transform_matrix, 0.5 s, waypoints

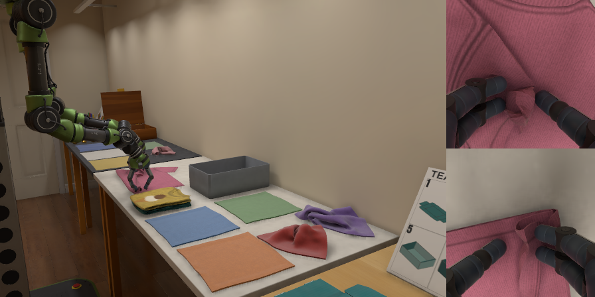R 436 -163 25, -4 0 -100, -98 19 4, 27, tips 0 -23 145, 12 22 146, -12 21 147. L 528 146 25, -2 0 -100, 99 16 -2, 27, tips 0 22 146, 12 -21 147, -12 -22 147. Base. Camera -57 -1751 538, 50 84 -21, 86 -51 -3
right matrix: -0.194 -0.980 -0.043 0.436 -0.981 0.194 -0.002 -0.163 0.010 0.041 -0.999 0.025; gripper: 0.027; thumb: 0.000 -0.023 0.145; index: 0.012 0.022 0.146; middle: -0.012 0.021 0.147
left matrix: -0.155 0.988 -0.019 0.528 0.988 0.156 0.003 0.146 0.006 -0.018 -1.000 0.025; gripper: 0.027; thumb: 0.000 0.022 0.146; index: 0.012 -0.021 0.147; middle: -0.012 -0.022 0.147
base: 0.000 0.000 0.000

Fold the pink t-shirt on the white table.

right matrix: -0.193 -0.979 0.066 0.461 -0.981 0.194 -0.004 -0.165 -0.009 -0.066 -0.998 0.024; gripper: 0.028
left matrix: -0.155 0.986 0.063 0.555 0.988 0.155 0.002 0.144 -0.007 0.063 -0.998 0.024; gripper: 0.028; thumb: 0.000 0.023 0.146; index: 0.012 -0.022 0.147; middle: -0.012 -0.021 0.147
